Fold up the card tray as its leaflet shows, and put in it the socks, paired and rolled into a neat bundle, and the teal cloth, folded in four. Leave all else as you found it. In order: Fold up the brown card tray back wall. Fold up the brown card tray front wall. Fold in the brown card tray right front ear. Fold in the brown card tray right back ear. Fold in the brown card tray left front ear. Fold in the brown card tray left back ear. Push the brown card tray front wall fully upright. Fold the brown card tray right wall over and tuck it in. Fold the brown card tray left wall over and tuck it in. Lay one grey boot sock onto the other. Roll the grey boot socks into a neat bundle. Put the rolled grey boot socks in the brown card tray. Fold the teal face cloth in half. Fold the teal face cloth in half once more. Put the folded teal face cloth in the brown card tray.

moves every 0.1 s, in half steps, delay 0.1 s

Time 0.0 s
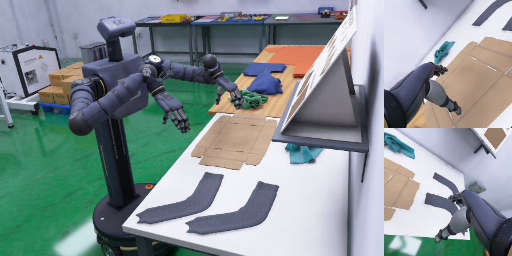C525 R473639555500600500578500437096t515488623i521606624m504606625r487607622l472604602e385627547 L530655637500600500422500563096t515512623i521394624m504394625r487393622l472396602e516645723

hold
B498500505
B495500519
B490500538
R502498507 L500498506 B486499554
L501498509 B483499562
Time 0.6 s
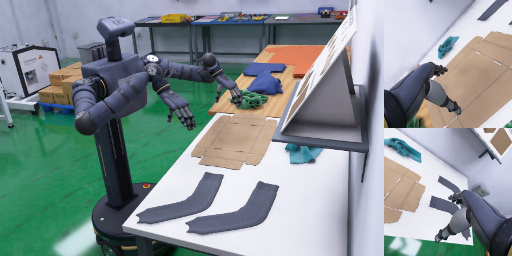C525 R482639566500600500584500445096t515488623i521606624m504606625r487607622l472604602e396627550 L531655653500600500416500555096t515512623i521394624m504394625r487393622l472396602e508645738

R500498504 B483499563
B484499556
B488499545
B492500528
L501502496
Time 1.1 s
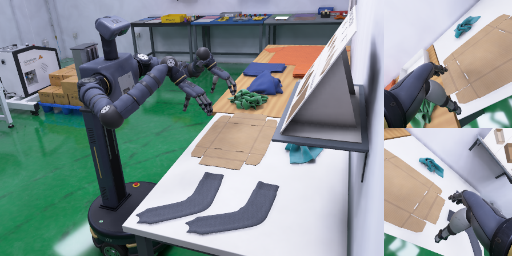C525 R495639590500600500592500461096t515488623i521606624m504606625r487607622l472604602e413627557 L528654684500600500408500539096t515512623i521394624m504394625r487393622l472396602e491645762

R500502494 L500502494
hold
R499500497
hold
hold
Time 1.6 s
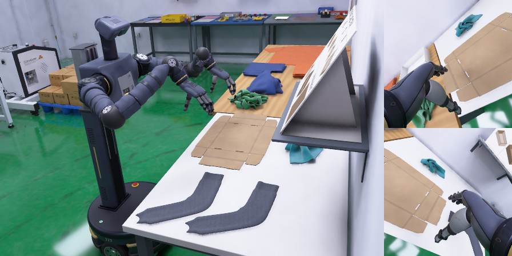C525 R496639590500600500592500462096t515488623i521606624m504606625r487607622l472604602e414627558 L528655685500600500408500539096t515512623i521394624m504394625r487393622l472396602e489645763

hold
hold
hold
hold
R500502500e496494499 L500502500e497494503
R500502500e494490498 L500502500e493488506
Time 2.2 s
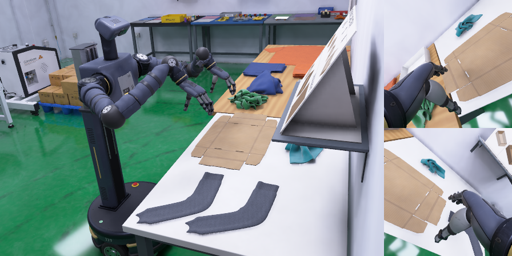C525 R496639590500600500592500462096t515488623i521606624m504606625r487607622l472604602e414627558 L528655685500600500408500539096t515512623i521394624m504394625r487393622l472396602e489645764

Re492486497 Le491484507
Re492484497 Le490484509
Re491482497 Le490480509
Re491482497 Le490478509
Re490480498 Le490476509
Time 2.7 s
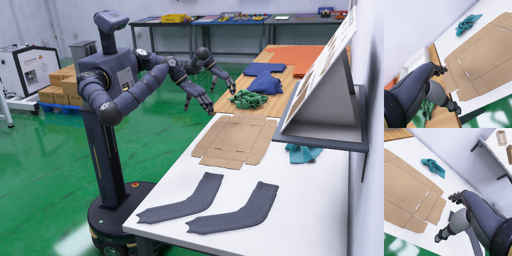C525 R496639590500600500592500462096t515488623i521606624m504606625r487607622l472604602e411622557 L528655685500600500408500539096t515512623i521394624m504394625r487393622l472396602e487640766

Re490480498 Le488476509
Re490478498 Le488476509
Re490480498 Le491478507
Re492484499 Le492482505
R500498500e494486500 L500498500e494484504
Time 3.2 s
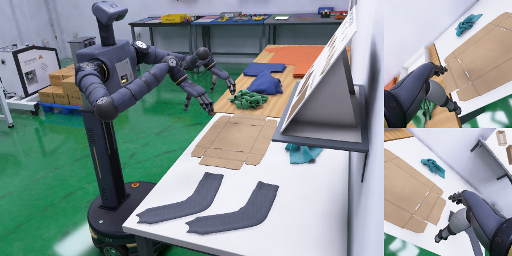C525 R496639590500600500592500462096t515488623i521606624m504606625r487607622l472604602e409617557 L528655685500600500408500539096t515512623i521394624m504394625r487393622l472396602e484634768

Re496490500 Le495488502
hold
R500498500
hold
hold
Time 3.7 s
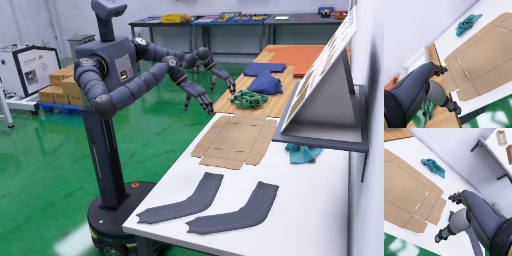C525 R496639590500600500592500462096t515488623i521606624m504606625r487607622l472604602e408616557 L528655685500600500408500538096t515512623i521394624m504394625r487393622l472396602e483632768

hold
Rt502501500i500502499
Rt527518502i501506497m500506499r500502499
Rt554548492i503523487m500519496r499511496l498503498
Rt556575473i505533479m500533488r497525488l495507495
Rt523587456i505532475m500533484r496528484l491514489
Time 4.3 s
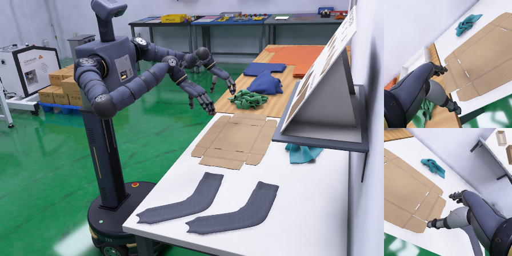C525 R496639590500600500592500462078t570532616i524624615m504627621r486620617l470606601e409616557 L528655685500600500408500538096t515512623i521394624m504394625r487393622l472396602e483632768

Rt487570459i503520481m501522486l491516486
Ri501508492m501510491r498510492l493511489
Rt491513491i500503497m500505494r499506495
Rt496504498i499488508m500496502r500501498
Rt501498502i498463515m500474513r501485509l501494504
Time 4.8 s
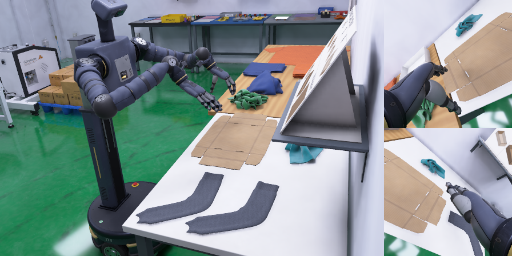C525 R496639590500600500592500462028t561601575i526639602m504649606r483641602l461620589e409616557 L528655685500600500408500538096t515512623i521394624m504394625r487393622l472396602e483632768

Rt502496503i497447507m500452511r503460513l504477510
Rt502496503i498456496m500448501r503451506l506460506
Rt504497502i499478493m500466495r502456493l506459494
hold
Rt502499501i500497498m500493497l501491494
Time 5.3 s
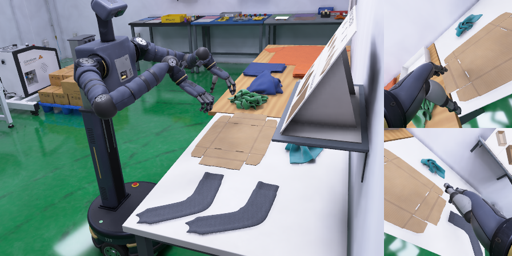C525 R496639590500600500592500462000t564596579i523582607m505588613r486580607l468571593e409616557 L528655685500600500408500538096t515512623i521394624m504394625r487393622l472396602e483632768

Rl500497498
L501502496500502500500t500496501i500505501m500505500r500505500l500503502
Rt500499500 L504508482500506500500
L508516467500510500500t500496501i500506501m500505500r500505500l500503502
L513524452500514500500t500494500i500505500m500505500r500505500l500504502
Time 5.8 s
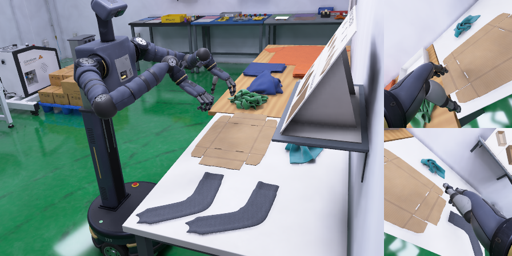C525 R496639590500600500592500462000t565596580i523580605m505584611r486578606l468569591e409616557 L529657681500600500409500542094t515508624i521400625m504399625r488398622l472399604e484633765

L516532444500516500500t500496501i500501500m500501500r500505500l500504502
L516536444500518500500t500486502i500506501m500503500
Rt499500500 L514538445501518498500t500497500i500502500m500501500
L513540447499518497500t500487501i500508501m500505500
L514542450498518499500t500505498i500498499m500501500l500499500
